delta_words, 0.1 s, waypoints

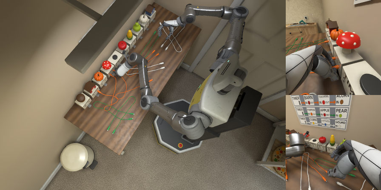R 228 1310 853, -26 84 -48, -88 0 48, 40, tips 14 23 134, 25 79 135, 6 79 135, -11 80 131. L -135 1481 635, -45 85 27, 51 0 86, 0, tips 18 -40 122, 20 -60 123, 7 -49 67, -11 -47 60. Base. Camera 1513, 5 96 29, 100 -6 0

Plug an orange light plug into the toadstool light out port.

R left 1 tipaway 0 close 1t500500500i500500500m500499500r500500500 L left 2 down 1 away 1 cw 1 open 3t500503500i499497500m500500501r500500500 B500500500
